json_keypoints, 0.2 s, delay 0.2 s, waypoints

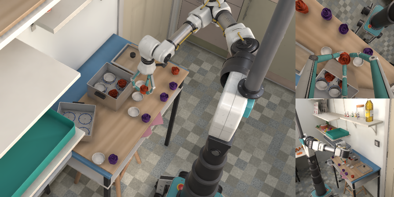R 416 -221 110, 0 0 -100, 2 100 0, 38, tips 0 -26 200, 21 12 199, -23 12 199. Base. Camera 53 949 1640, 17 -58 -79, -92 -38 8
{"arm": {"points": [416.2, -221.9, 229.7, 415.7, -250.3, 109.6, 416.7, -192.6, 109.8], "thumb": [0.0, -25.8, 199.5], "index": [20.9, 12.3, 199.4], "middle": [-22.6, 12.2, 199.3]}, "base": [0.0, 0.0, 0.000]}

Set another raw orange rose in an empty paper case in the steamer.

{"arm": {"points": [496.6, -232.7, 289.7, 502.0, -252.5, 169.5, 490.3, -211.7, 169.8], "thumb": [0.0, -22.1, 198.8], "index": [16.3, 9.2, 198.3], "middle": [-17.9, 9.4, 197.9]}, "base": [-0.1, 0.1, 0.000]}
